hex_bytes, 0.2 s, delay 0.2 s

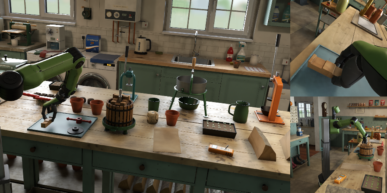R -512 721 1570, -3 99 -15, -98 0 17, 22, tips 15 26 124, 24 63 126, 6 63 126, -10 42 56. Base. Camera 766, 2 33 95, 100 -7 0

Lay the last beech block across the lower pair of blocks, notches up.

81E8156C97E481D7EBEC08017F280680580E80280080B80D800803813800800800
